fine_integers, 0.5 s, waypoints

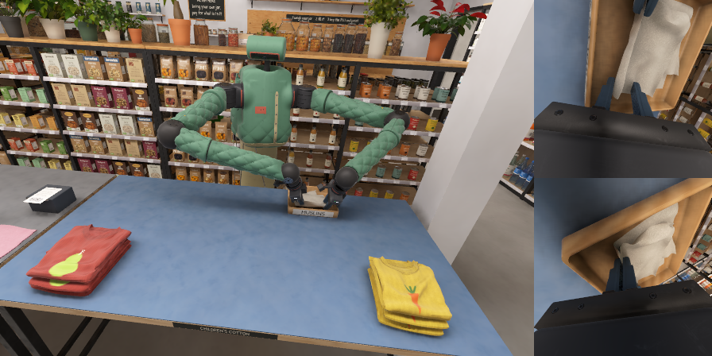R 661 86 39, -23 43 -87, -90 26 36, 3. L 695 197 38, -40 -11 -91, -89 26 36, 30. Base. Camera 1597 -281 711, -85 18 -49, 18 98 5
66115,8644,3884,-17133,24366,7664,255,69476,19669,3804,16876,-21532,-2282,3044,0,0,0

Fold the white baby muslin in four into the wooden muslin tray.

65534,8790,4180,-17151,24358,7662,3355,69001,19700,4067,16915,-21585,-2276,3439,0,1,3
